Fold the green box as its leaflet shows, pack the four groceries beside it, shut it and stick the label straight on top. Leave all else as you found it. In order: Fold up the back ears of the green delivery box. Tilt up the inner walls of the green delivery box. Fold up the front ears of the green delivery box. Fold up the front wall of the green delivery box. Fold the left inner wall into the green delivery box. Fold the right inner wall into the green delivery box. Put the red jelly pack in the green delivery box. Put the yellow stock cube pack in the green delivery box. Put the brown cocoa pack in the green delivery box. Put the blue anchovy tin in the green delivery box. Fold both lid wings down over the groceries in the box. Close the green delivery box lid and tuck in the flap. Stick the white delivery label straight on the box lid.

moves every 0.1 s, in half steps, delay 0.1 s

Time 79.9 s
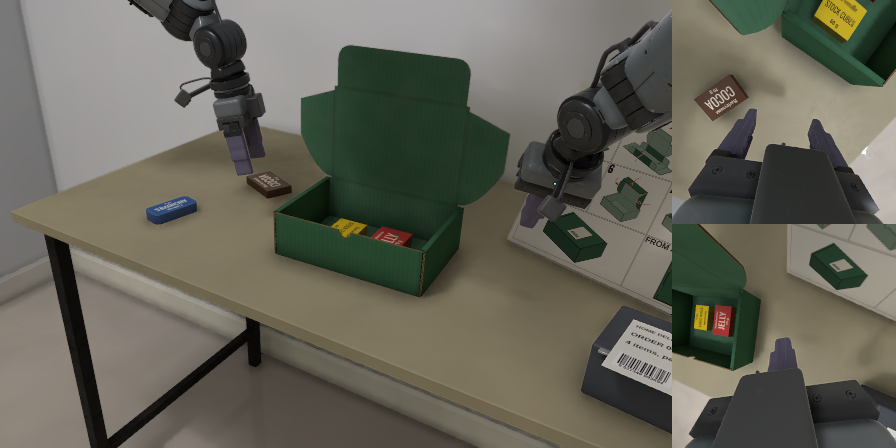C527 R569599449491585552596521482000e572497350 L461606516521598496479500402075e380499514

L502520570498556500500
L511526576500554502500
L518528580500554502500
L523526579500554500500
L521522570500546500500
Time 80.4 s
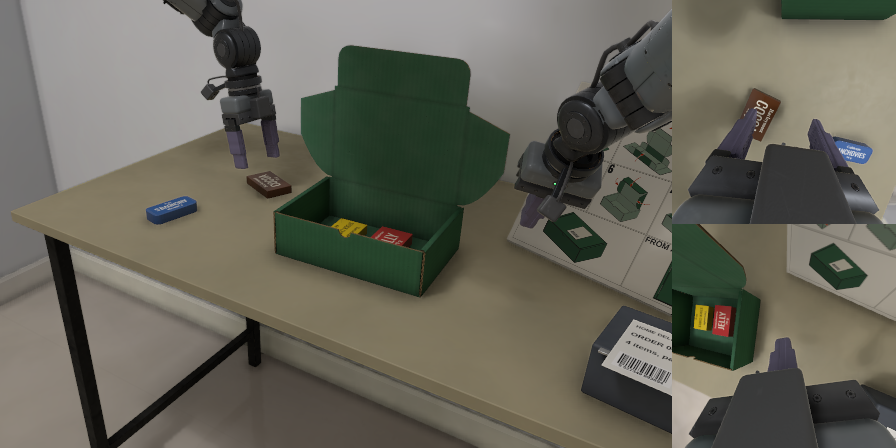C527 R569599449491585552596521482000e572497350 L463613537515598485432500427075e392502527

L516518553500536500500
L508510528500520500500
L500504508502506500500
hold
L500500500
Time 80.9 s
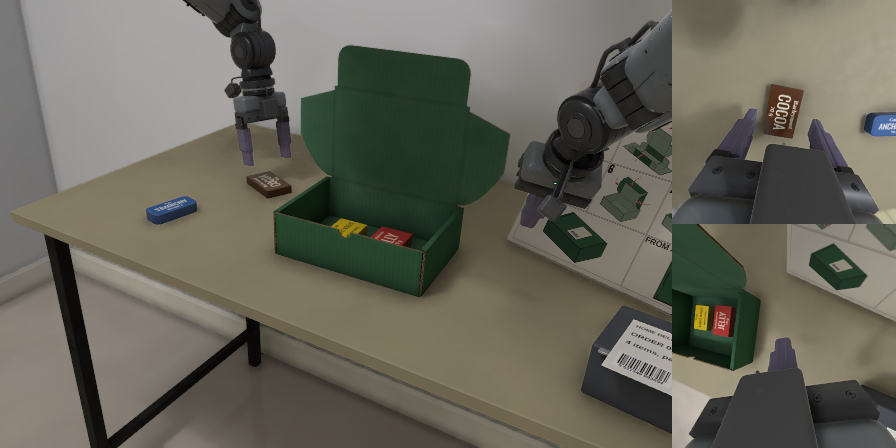C527 R569599449491585552596521482000e572497350 L466616547512598483417500444075e403505533

L502504500500500500497
L503526495
L504550491
L504552491
L503542497
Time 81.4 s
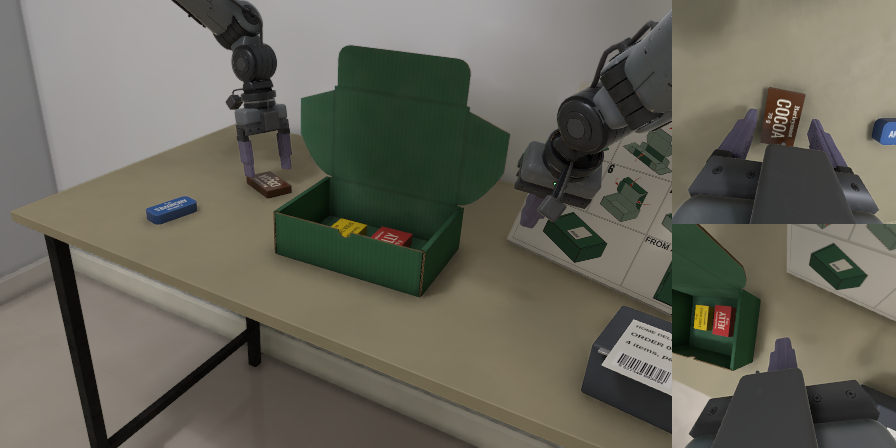C527 R569599449491585552596521482000e572497350 L467624545512598482417500444072e406507532

L500532502500500500497
L500522500
L500510500502500500497
hold
L498500501500500500497
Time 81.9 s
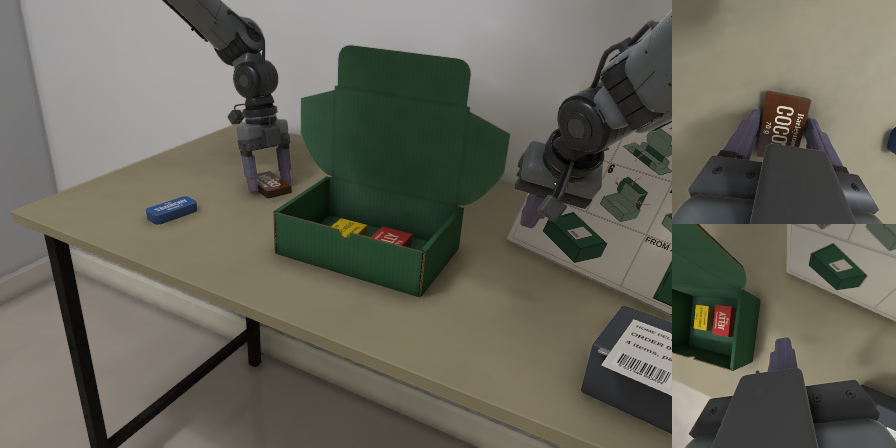C527 R569599449491585552596521482000e572497350 L467630545512598483417500444066e411511530

hold
L502500500500500500497
hold
L500500500500500500497
hold
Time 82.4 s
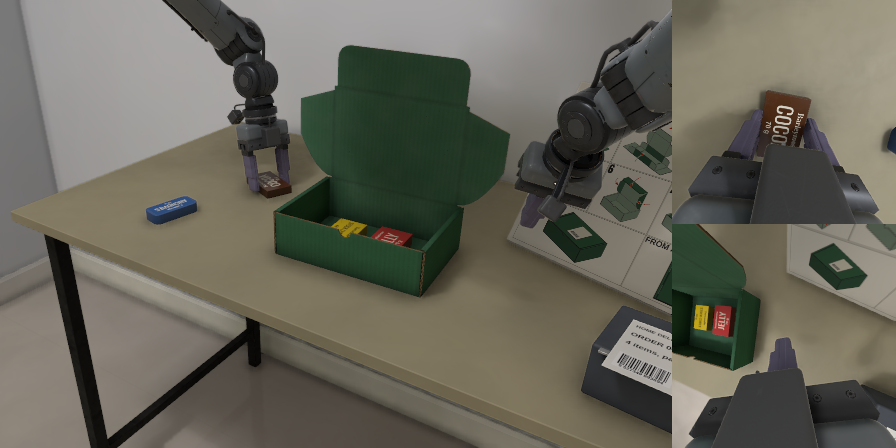C527 R569599449491585552596521482000e572497350 L467630545512598483417500444057e411511531

L500500500500500500497
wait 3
L500500500500500500497
hold
hold
L500476500
L500450500
L498428501500498500500
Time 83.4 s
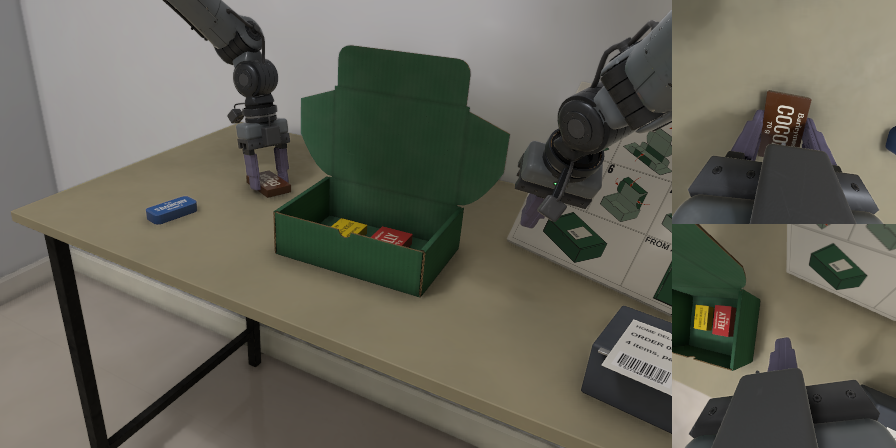C527 R569599449491585552596521482000e572497350 L467628545512598483417500444055e409510531

L497420493500496500500
L493430478500486500500
L487448458498472500500
L484468447498466500500
L484484447498464500500
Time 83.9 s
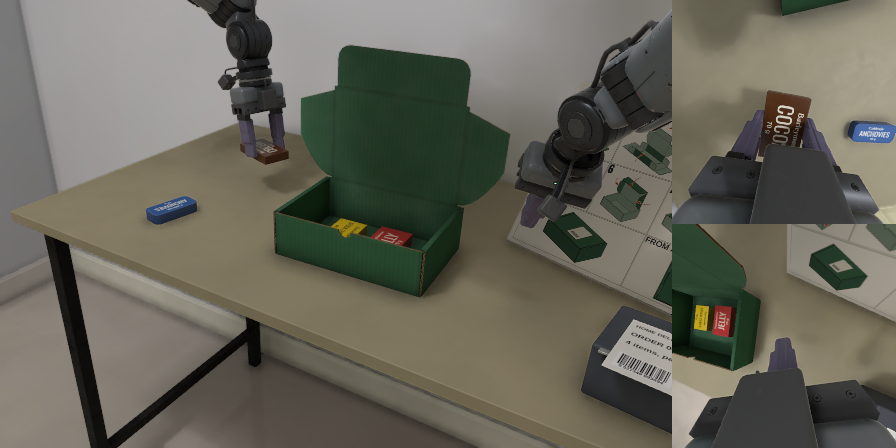C527 R569599450491585552596521483000e572497350 L465609541514598484424500434055e395501532

L486492447500462500500
L484494447500464500500
L486496447500464500500
L491496449500464500500
L497494450500464500500
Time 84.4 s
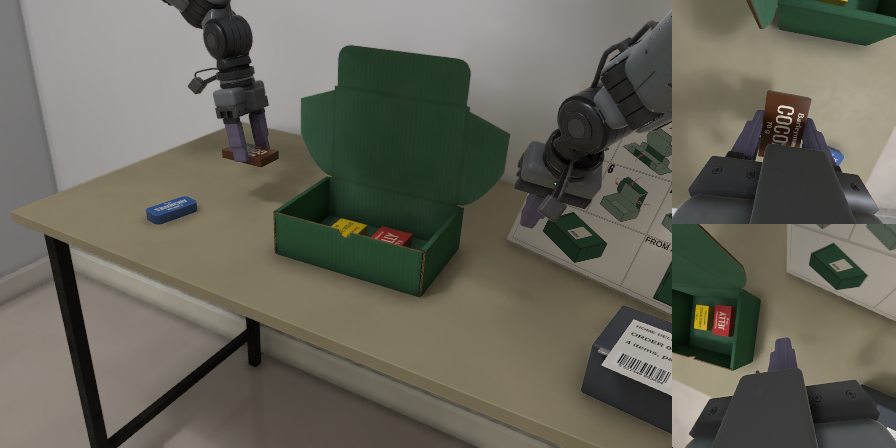C527 R569599450491585552596521483000e572497350 L461606526518598490452500412055e384497524

L503494451500464500500
L512496456500464500500
L522498458500464498500
L534498461500464500500
L542498461500464500500
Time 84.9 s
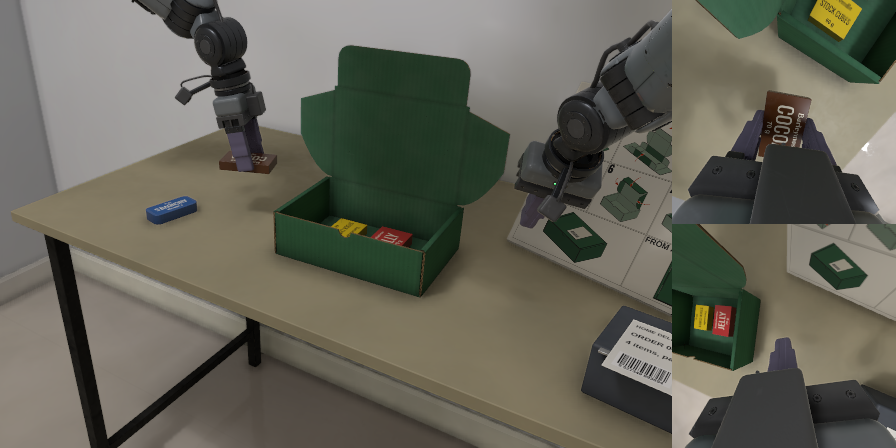C527 R569599450491585552596521482000e572497350 L463605513521598497485500401055e380499515

L553498465500464500500
L559500467500464500500
L565500468500464500500
L567500468500464500500
L566498470500464500500
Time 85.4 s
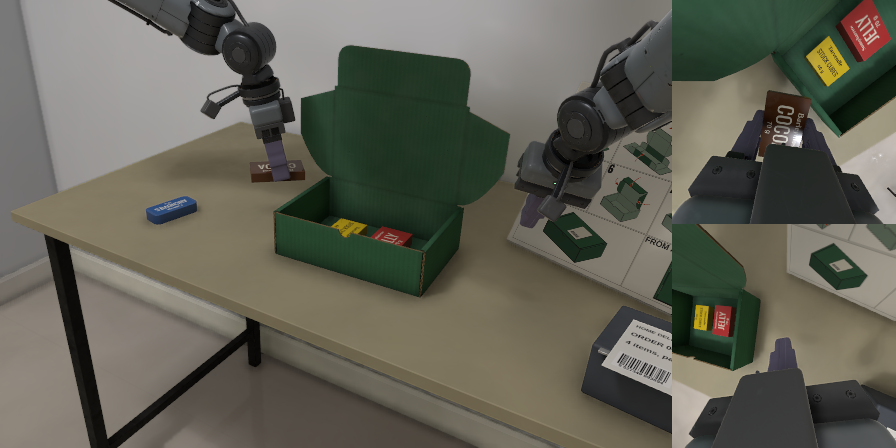C527 R569599450491585552596521482000e572497350 L478605503520598504521499402055e387510501

L565498470500464500500
L565500468500464500500
L565500468502464500500
L566500470502464500500
L565500470500464500500
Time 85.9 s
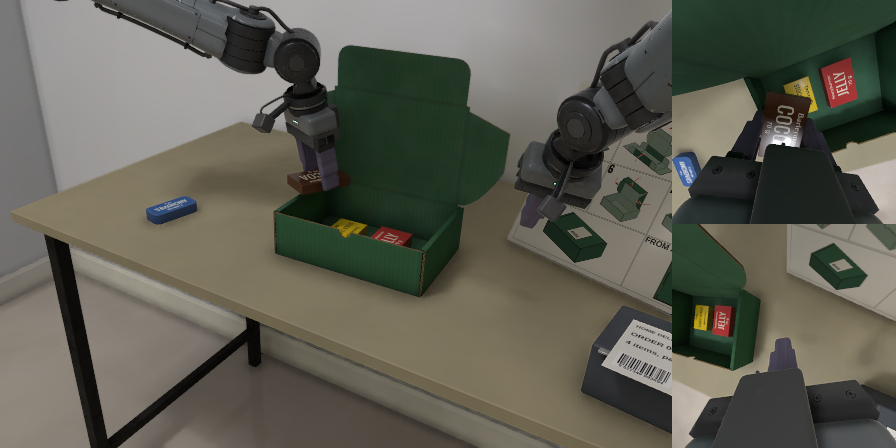C527 R569599449491585552596521482000e572497350 L496605494517598511553500415055e402521494

L565498468500464500500
L565500468500464500500
L566502470500464498500
L563510469500464500500
L549538474500472500500
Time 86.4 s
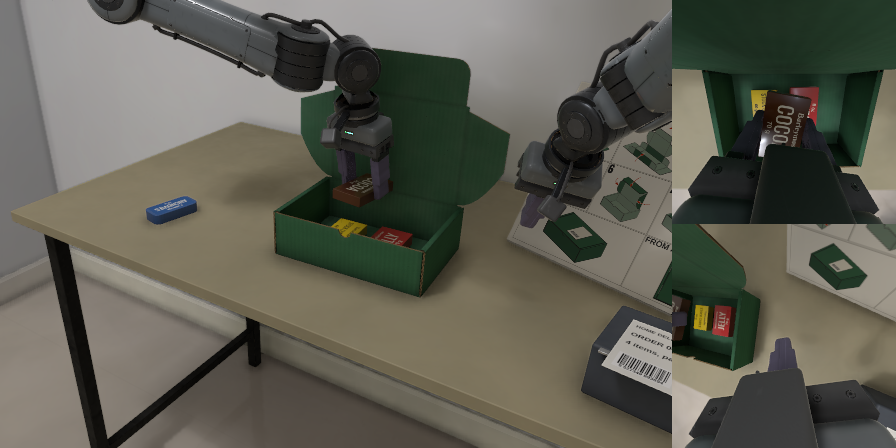C527 R569599450491585552596521482000e572497350 L515605486513598516579499439055e424528493

L535564481500482500500
L514572491500490500500
L502564499
L498546501
L498526500500500500512
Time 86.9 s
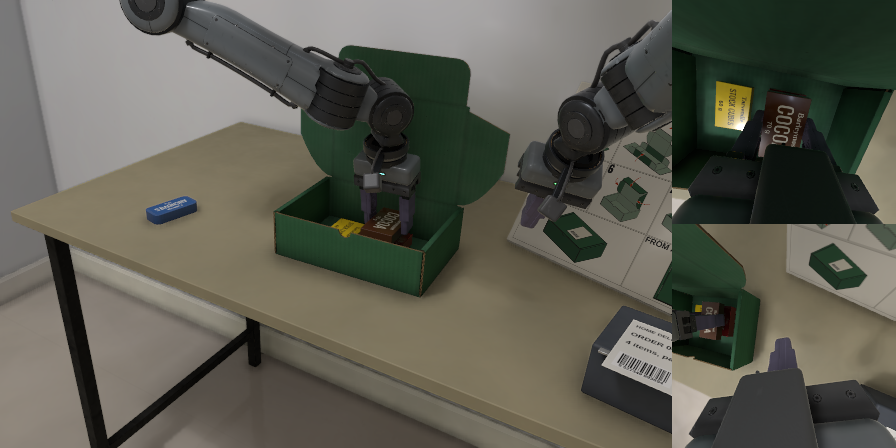C527 R569599449491585551596521482000e572497350 L523620482510598518588500453055e438530482

L500510498
L500502500
hold
hold
hold
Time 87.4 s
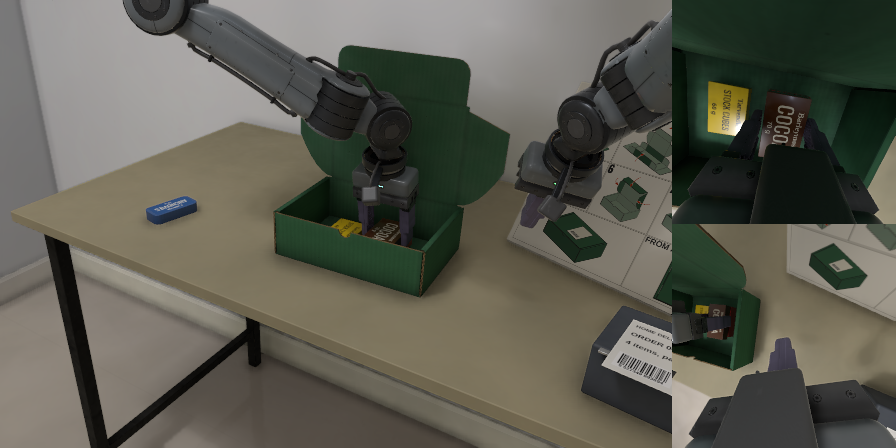C527 R569599450491585552596521482000e572497350 L523624482510598518588500453067e439529480

hold
hold
L500472500
L500444502500500500497
L493424504500502500500e472498541
L479418512e464496557
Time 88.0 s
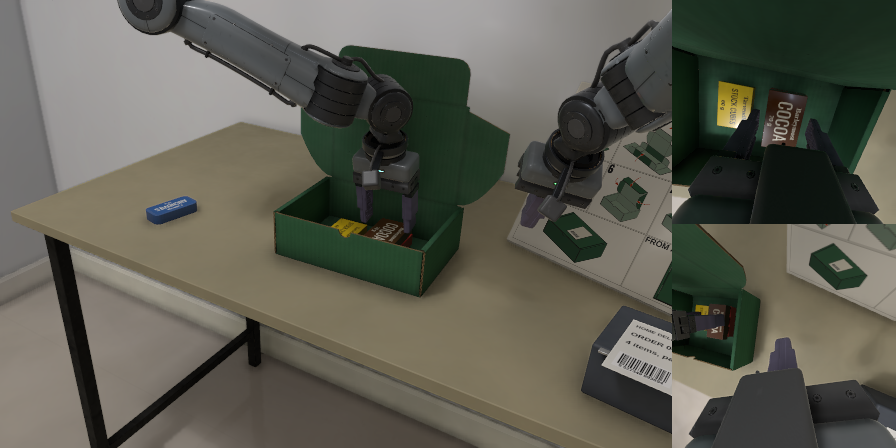C527 R569599449491585552596521482000e572497350 L523616482510598518588500453067e437530482

L442442528500504500500e434492552
L407474540500506502497
L387492546500508502500
L386498547500508500500
L388500548500508500500
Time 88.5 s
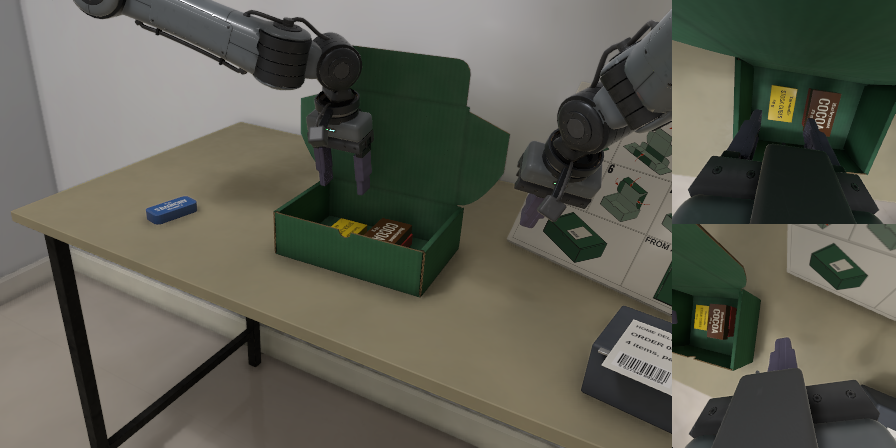C527 R569599450491585552596521483000e572497351 L501605491511598517585499448061e416526493

L388502548502508500500
L387506546502508500500
L385510543500508500500e408436499
L387514537500510500500e417434512
L385520535500510500500e430434521
